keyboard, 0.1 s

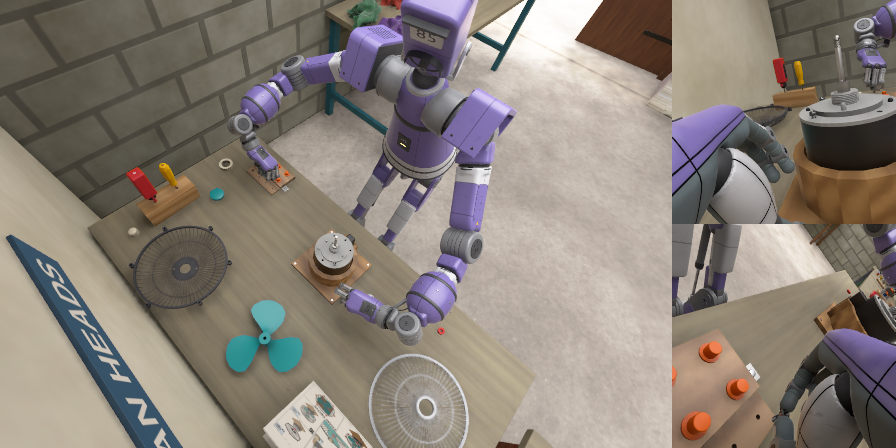R -185 985 764, -8 97 -21, 88 -3 -47, 0, tips 17 34 106, 19 55 108, 6 44 71, -10 40 63. L 118 952 315, -26 82 51, 89 40 -20, 46, tips 15 -16 124, 24 -77 126, 6 -77 126, -10 -40 66. Base. Camera 1040, 7 86 50, 100 -8 0

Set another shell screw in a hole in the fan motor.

R> d16 r8 s14 e2 x1
